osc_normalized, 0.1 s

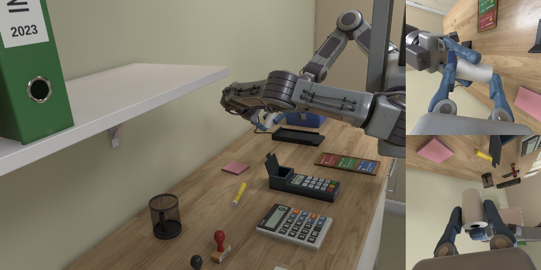R 416 -78 196, 44 75 -49, -86 50 0, 34. L 428 -58 201, -41 -70 -58, 29 50 -81, 56. Base. Camera 76 1038 603, 45 -81 -36, -89 -46 -8

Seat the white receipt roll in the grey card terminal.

[0.000, 0.000, 0.000, 0.000, 0.000, 0.000, 0.22, 0.000, 0.000, 0.000, -0.003, 0.003, -0.001, -0.27, 0.000, 0.000, 0.000]
